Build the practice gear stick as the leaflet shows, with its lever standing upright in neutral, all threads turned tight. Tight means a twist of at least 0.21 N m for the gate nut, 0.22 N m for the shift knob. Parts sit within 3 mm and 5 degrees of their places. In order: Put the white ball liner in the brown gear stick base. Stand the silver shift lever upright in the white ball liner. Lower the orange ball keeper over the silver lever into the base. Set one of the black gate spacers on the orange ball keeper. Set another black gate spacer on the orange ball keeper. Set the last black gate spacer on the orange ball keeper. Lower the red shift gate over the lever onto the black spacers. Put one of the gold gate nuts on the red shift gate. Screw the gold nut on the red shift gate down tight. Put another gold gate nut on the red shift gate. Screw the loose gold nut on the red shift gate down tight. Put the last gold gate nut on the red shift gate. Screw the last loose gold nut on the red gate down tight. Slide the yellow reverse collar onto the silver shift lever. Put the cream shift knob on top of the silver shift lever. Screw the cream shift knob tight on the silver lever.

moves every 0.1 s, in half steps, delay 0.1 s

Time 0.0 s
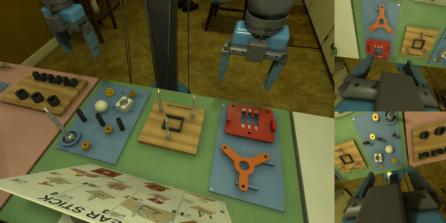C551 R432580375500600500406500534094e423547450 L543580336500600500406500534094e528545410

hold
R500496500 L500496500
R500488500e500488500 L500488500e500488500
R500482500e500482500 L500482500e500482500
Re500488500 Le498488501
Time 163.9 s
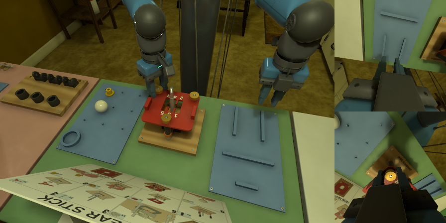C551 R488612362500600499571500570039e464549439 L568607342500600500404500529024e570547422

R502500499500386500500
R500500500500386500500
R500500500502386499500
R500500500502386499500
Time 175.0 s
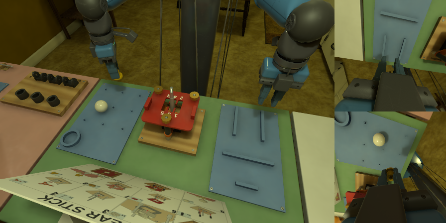C551 R452604377499600501478499598020e472547455 L568607342500600500404500529024e570547422

R590436440500438500500
R592442439502438499500
R593450438500438497500
R593464438500438497500
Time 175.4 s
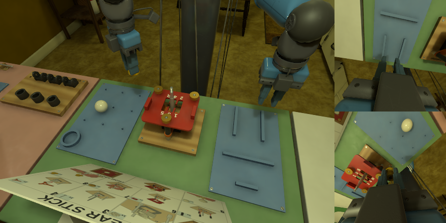C551 R472591365499600500436499577020e465549442 L568607342500600500404500529024e570547422

R594478439502442499500
R583494445502450499500
R570506454500458497500
R551514465499470498500
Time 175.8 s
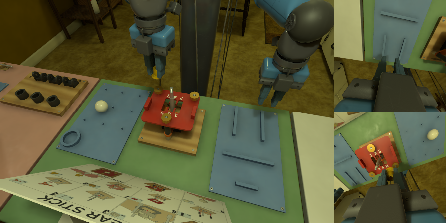C551 R491586352499600501410499544020e469549425 L568607342500600500404500529024e570547422

R535516477499480498500
R516512488499490498500
R505508496
hold
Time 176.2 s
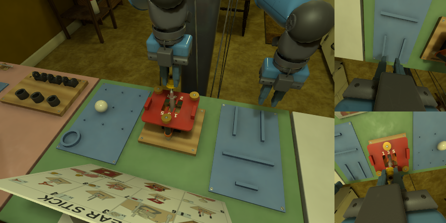C551 R499589346500600501404500528020e471549419 L568607342500600500404500529024e570547422

hold
hold
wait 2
R499500498
R496502495
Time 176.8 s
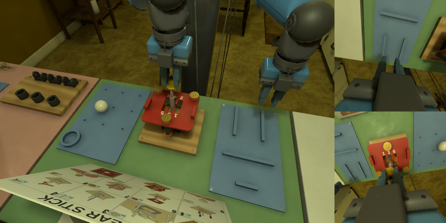C551 R499589346500600500404500528020e471549419 L568607342500600500404500529024e570547422

R496506495
R498508497
R499510498
R500510500
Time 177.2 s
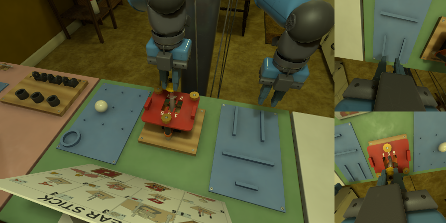C551 R499591345500600500404500528020e471548418 L568607342500600500404500529024e570547422

R501510502
R500510500
R498510501
R498510501
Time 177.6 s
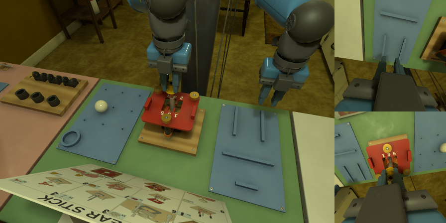C551 R499593345500600500404500528020e471549419 L568607342500600500404500529024e570547422

R500510500
R500508500
R500506500
hold
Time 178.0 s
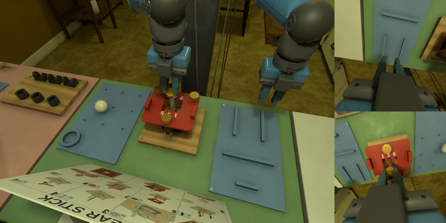C551 R499595345500600500404500528020e471549419 L568607342500600500404500529024e570547422

hold
hold
R500512500
R500524500500500500514
R500522500
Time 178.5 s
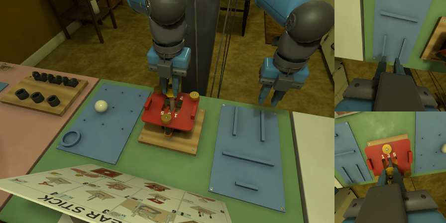C551 R499597345500600500404500528020e471549419 L568607342500600500404500529024e570547422

R500514500
R500508500
hold
hold
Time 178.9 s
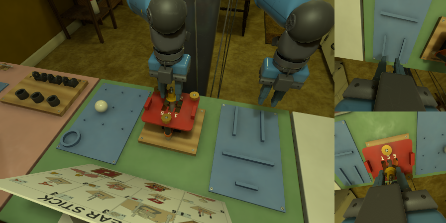C551 R499601345500600500404500528034e471549420 L568607342500600500404500529024e570547422

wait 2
R501484502500494500500
R500466503500488500500
R490454507500480500500
R481448514500472500500
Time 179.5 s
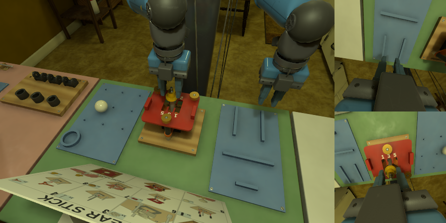C551 R499597346500600500403500524034e471549420 L568607342500600500404500529024e570547422

R467446526500462500500
R452450540501454502500
R435470547501450502500
R421494552500446500528
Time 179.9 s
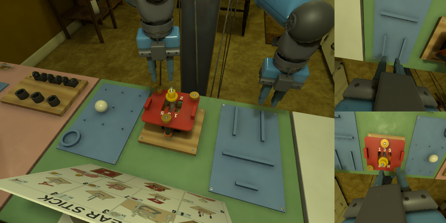C551 R492585351500600500400500496034e469549424 L568607342500600500404500529024e570547422

R413518550500444500500
R408534544501442502500
R407550535501442502500
R407560525501444502500
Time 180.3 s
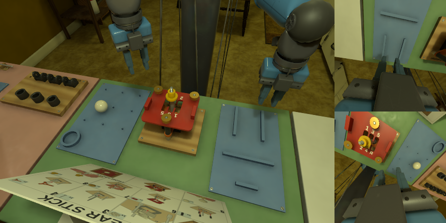C551 R473588362500600500411500455037e466549439 L568607342500600500404500529024e570547422

R408566517501444502500
R411570513500444503500
R409572511498444501500
R409572511498444501500
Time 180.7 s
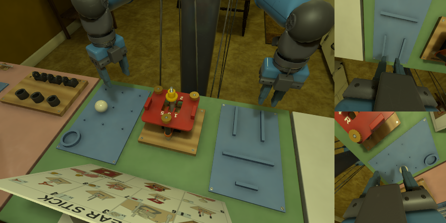C551 R453602366500600500437501422062e469549444 L568607342500600500404500529024e570547422

R418572510500448503500
R430570509500452503500
R445562505500462503500
R461550504500472503500
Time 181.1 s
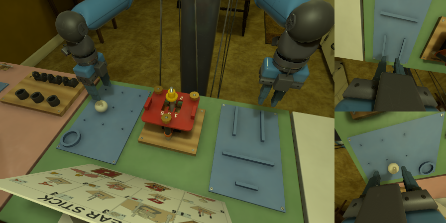C551 R436617368501600500473500404062e470549440 L568607342500600500404500529024e570547422

R477538502500480503500
R488526501501488502500
R496512501500496500500
R498504501
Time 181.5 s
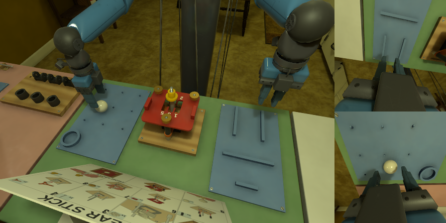C551 R430626369500600500489500401062e469550436 L568607342500600500404500529024e570547422

hold
hold
hold
R500524500
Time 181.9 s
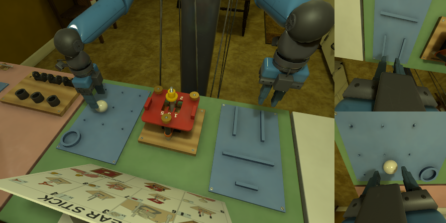C551 R430627369500600500489500401062e469550436 L568607342500600500404500529024e570547422

R498550501
R498552501
R500542500500500503476
R501526502
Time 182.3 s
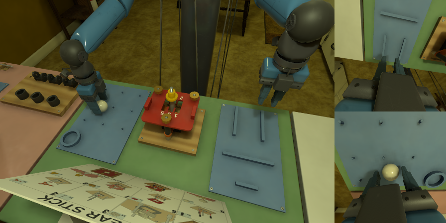C551 R429636369500600500489500401062e467550434 L568607342500600500404500529024e570547422

R500510500500500500500
hold
hold
hold
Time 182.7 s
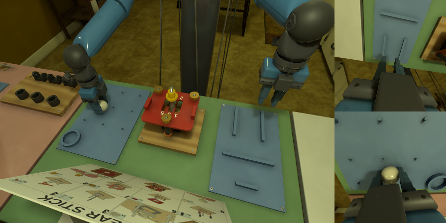C551 R429639369500600500489500401046e467550433 L568607342500600500404500529024e570547422

hold
R500500500500500500491
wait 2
R503484500
R504464499500498500500
R512446496500492500500
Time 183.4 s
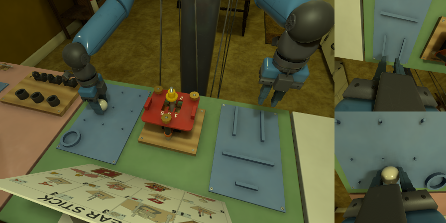C551 R430636369499600500489500401045e467550433 L568607342500600500404500529024e570547422

R523434494500484500500
R536420489500474500500
R551410485502462499500
R564412479502448499500
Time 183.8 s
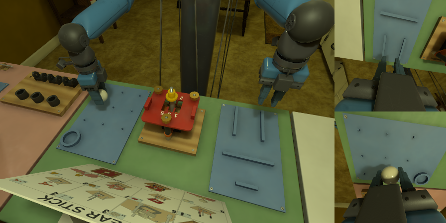C551 R436620367499600500505500400045e469549438 L568607342500600500404500529024e570547422

R574420476500438497500
R582426473500432497500
R588430471502428499500
R592432471502426499500
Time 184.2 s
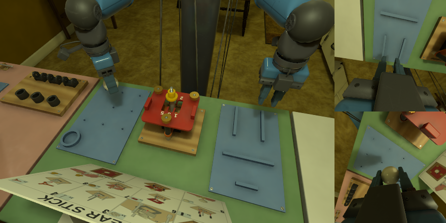C551 R452603361499600500550500413045e468549440 L568607342500600500404500529024e570547422

R592434471500426497500
R594440469500428497500
R597448467500428497500
R600462467502428499500
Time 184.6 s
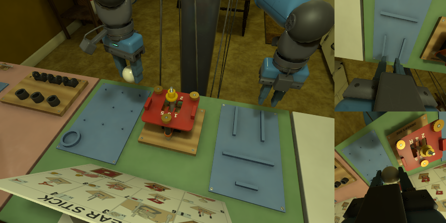C551 R473589355499600500588501453045e466550434 L568607342500600500404500529024e570547422

R598478469502432499500
R586496472500444497500
R571506476499454498500
R553512481499466498500
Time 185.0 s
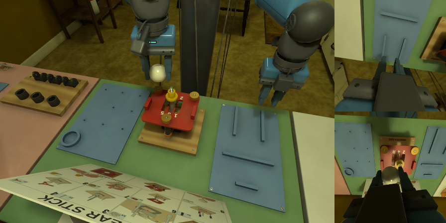C551 R493585349500600500600500498045e469549423 L568607342500600500404500529024e570547422

R536516489499478498500
R518514494499488498500
R506508498
hold
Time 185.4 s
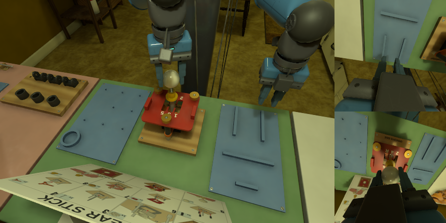C551 R499588347500600500599500513045e471549419 L568607342500600500404500529024e570547422

R500502500
hold
hold
hold
R500500500
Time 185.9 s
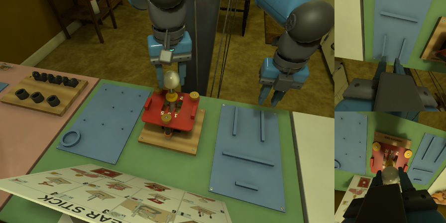C551 R499589347500600499599500513045e471549419 L568607342500600500404500529024e570547422

R500506500
R500510500
R498510501
R500508500
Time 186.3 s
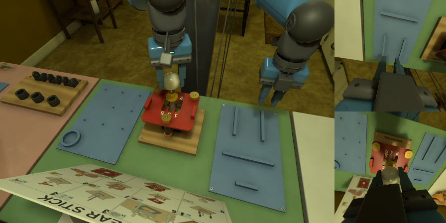C551 R499591346500600500599500513045e471549420 L568607342500600500404500529024e570547422

R500510500
R500510500
R500510500
R500508500
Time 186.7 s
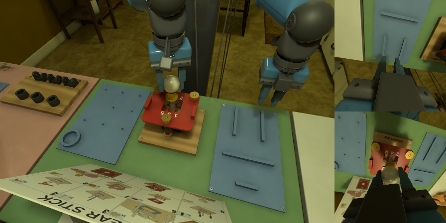C551 R499593346500600500599500513045e471549420 L568607342500600500404500529024e570547422

hold
hold
R498504501500550500500
R498504501500600500500
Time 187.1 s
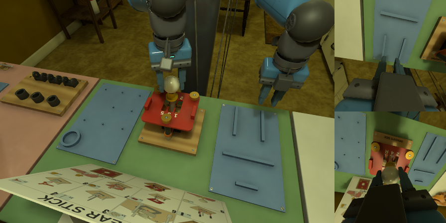C551 R499593346500600499600500508045e471549420 L568607342500600500404500529024e570547422

R500504500500616500500
R500504500500618500500
R500504500500618500500
R500504500500618500500
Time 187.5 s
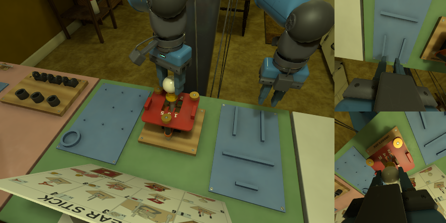C551 R499593346500600500570500428045e471549420 L568607342500600500404500529024e570547422

R500504500500618500500
R498504501500618500500
R498504501500620500500
R500504500500620500500
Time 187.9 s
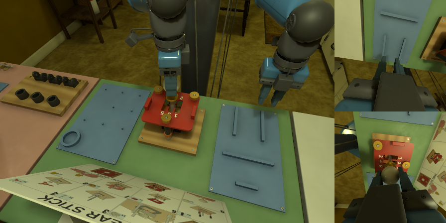C551 R499593347500600501488501401045e471549420 L568607342500600500404500529024e570547422

R500504500501618502500
R500504500500618503500
R498504501500618503500
R498504501498618501500
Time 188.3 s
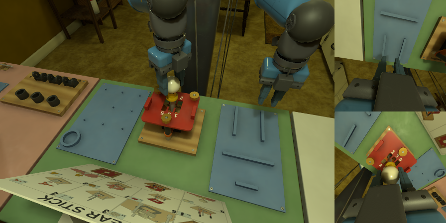C551 R499593347500600501415500447045e471549419 L568607342500600500404500529024e570547422

R498504501500618500500
R497504500501620502500
R497504500501620502500
R498504501501618502500
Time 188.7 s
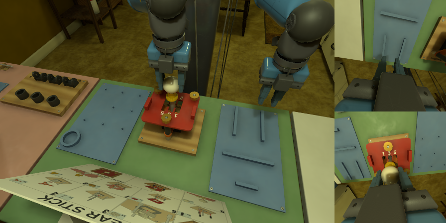C551 R499593347501600501406500533045e471549419 L568607342500600500404500529024e570547422

R498504501500618503500
R498504501501618502500
R498504501501618502500
R498504501501620502500
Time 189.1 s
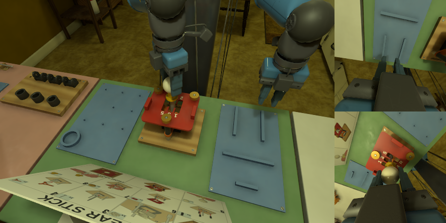C551 R499593346501600500467500594045e471549420 L568607342500600500404500529024e570547422

R498504501501620502500
R498504501501618502512
R498504501501618502500
R498504501501602502500
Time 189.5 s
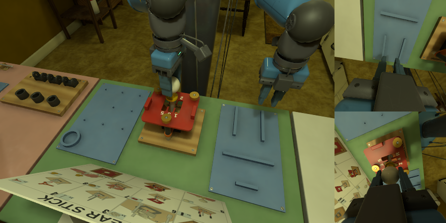C551 R499593346501600500553500585046e471549420 L568607342500600500404500529024e570547422

R500502500500518500500
R500500500500430500500
R500500500500390500500
R501500502500382500500
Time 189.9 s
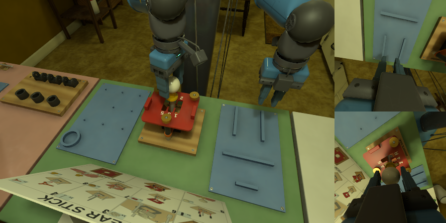C551 R499594346500600500548500588057e471549420 L568607342500600500404500529024e570547422

R501500502502382499500
R500500500502384499500
R499500498500384500500
R498500501500382500500
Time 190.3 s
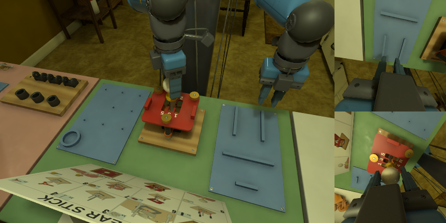C551 R499594347500600501461499592057e471549420 L568607342500600500404500529024e570547422

R500498503502382499500
R500498500502382499500
R500500500499382498500
R500500500500382500500
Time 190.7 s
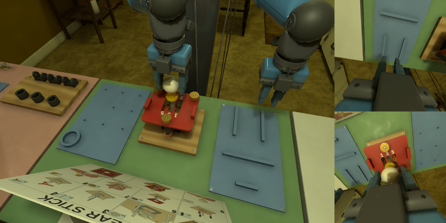C551 R499594347500600501404500527057e471549419 L568607342500600500404500529024e570547422

R500500500500384500500
R500500500502384499500
R500500500500382500500
R500500500500382500500
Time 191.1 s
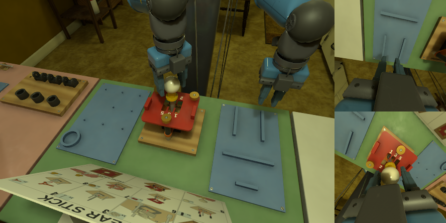C551 R499594347500600501419500442057e471549420 L568607342500600500404500529024e570547422

R500500500500382500500
R500500500500384500500
R500500500500384500500
R500500500502382499500
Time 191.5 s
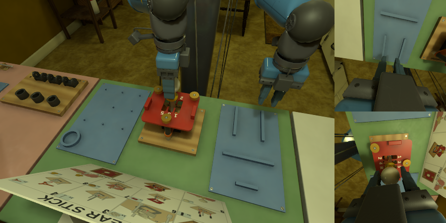C551 R499594347499600500495500400057e471549420 L568607342500600500404500529024e570547422

R500500500502382499500
R500498500499382498500
R500498500499382498500
R500500500500384500480
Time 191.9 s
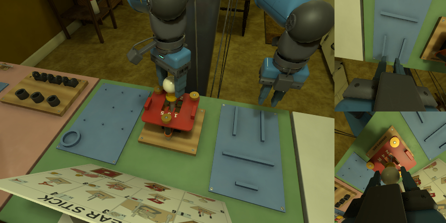C551 R499594347500600500575500434057e471549420 L568607342500600500404500529024e570547422

R500500500500384500500
R500500500500390500500
R500500500500432500500
R500500500500476500500
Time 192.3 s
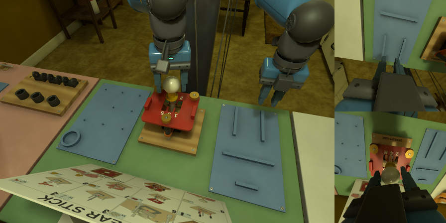C551 R499594346500600500600500510054e471549420 L568607342500600500404500529024e570547422

hold
hold
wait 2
R500500500500546500500
R500500500500594500500
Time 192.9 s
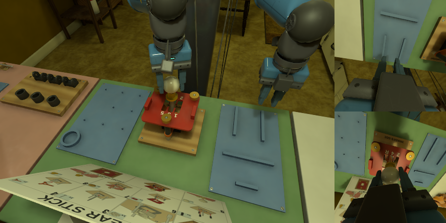C551 R499594346500600500599500514047e471549420 L568607342500600500404500529024e570547422

R500500500500608500500
R500500500500608500500
R500500500499608498500
R500500500499610498500
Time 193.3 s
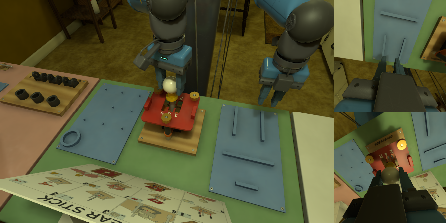C551 R499594346500600500581500442047e471549420 L568607342500600500404500529024e570547422

R500500500500610500500
R502500499500608500500
R502500499500608500500
R500500500499610498500
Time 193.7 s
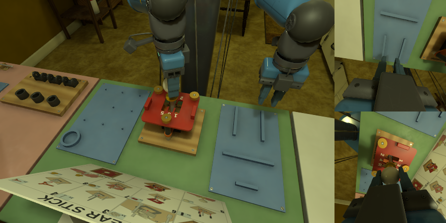C551 R499594347500600501512501401047e471549420 L568607342500600500404500529024e570547422

R500500500497610500500
R500500500498608501500
R499500498500608500500
R499500498500610500500
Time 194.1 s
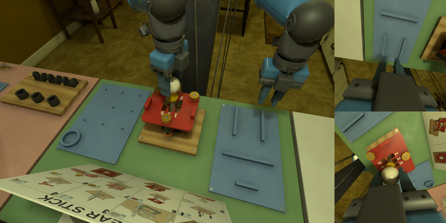C551 R499594347501600500435501424047e471549420 L568607342500600500404500529024e570547422

R499500498498610501500
R500500500498608501500
R500500500501610502500
R500500500501610502500
